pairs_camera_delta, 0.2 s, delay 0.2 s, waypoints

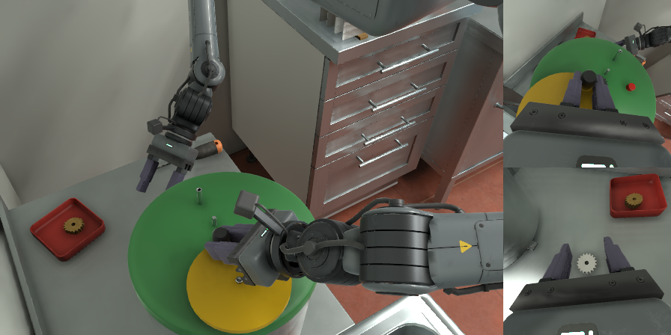R -212 55 1113, -40 92 -2, -87 -37 34, 58. L -42 108 728, -66 6 75, 57 -61 55, 23. Base. Camera 920, 0 -67 -74

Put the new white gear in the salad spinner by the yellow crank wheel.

R: position x=+13 y=+5 z=+11 rotation rx=-0.2 ry=-0.5 rz=-0.5 | L: position x=+0 y=+0 z=+0 rotation rx=-0.2 ry=+0.2 rz=+0.2 grip=-23 | base forward=+0 left=+1 turn_left=+0.0
